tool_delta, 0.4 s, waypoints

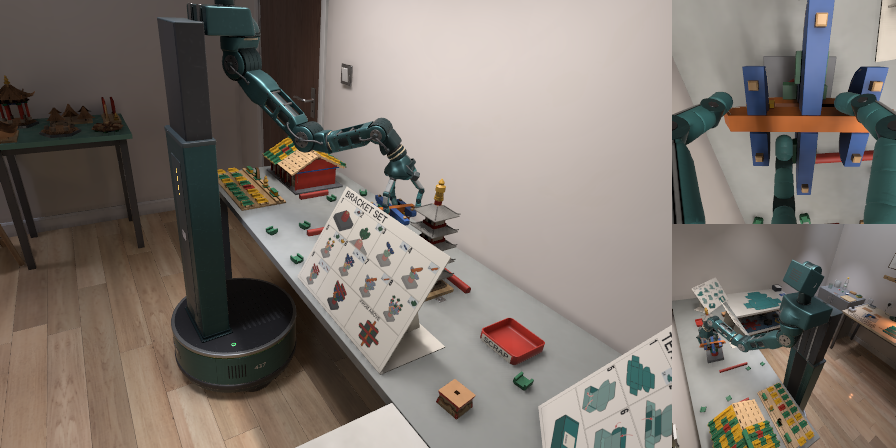R 228 573 1289, 3 100 -6, -99 4 15, 78, tips 0 -64 153, 55 32 152, -12 7 153. Base. Camera 729, 2 45 89, 100 -5 0

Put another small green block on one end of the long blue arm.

R501499473500500500499t500500500i501500500m500500500 B500500500
